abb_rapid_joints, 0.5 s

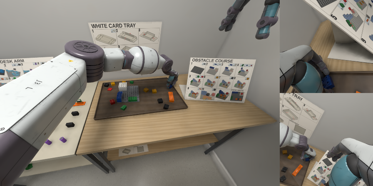R joints 134 63 -55 119 -94 106 -129, 600 -296 468, 0 0 -100, 100 0 0, 119, tips 21 -14 152, 30 130 154, 6 130 155. L joints 126 3 -109 63 93 -38 14, 890 -236 36, 0 0 -100, -67 74 0, 41, tips 22 -27 154, 30 -88 154, 6 -89 155. Torso joints 348. Base. Head 2 41. Camera 245 3 505, 75 2 -66, 3 -100 0
T_ROB_R: MoveAbsJ [134.4,63.5,-55.0,118.6,-94.3,105.6,-128.9], vmax, fine, tool0;
T_ROB_R: g_MoveTo 119.0;
T_ROB_R: Set_thumb [21.3,-13.6,151.9];
T_ROB_R: Set_index [30.0,129.6,153.6];
T_ROB_R: Set_middle [5.7,130.3,154.5];
T_ROB_L: MoveAbsJ [126.3,3.3,-109.4,62.6,93.1,-38.2,14.3], vmax, fine, tool0;
T_ROB_L: g_MoveTo 40.7;
T_ROB_L: Set_thumb [21.9,-27.4,153.5];
T_ROB_L: Set_index [29.7,-88.4,154.3];
T_ROB_L: Set_middle [6.2,-88.7,154.6];
Set_torso [348.1];
Set_base [0.0,0.0,0.0];
Set_head [1.8,41.3];

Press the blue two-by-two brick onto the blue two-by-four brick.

T_ROB_R: Set_thumb [21.2,-13.5,151.9];
T_ROB_L: MoveAbsJ [127.4,5.8,-110.5,67.6,90.5,-37.3,18.6], vmax, fine, tool0;
T_ROB_L: g_MoveTo 41.0;
T_ROB_L: Set_thumb [21.8,-27.3,153.5];
T_ROB_L: Set_index [29.7,-88.6,154.3];
T_ROB_L: Set_middle [6.1,-88.6,154.6];
Set_base [0.0,0.1,0.0];
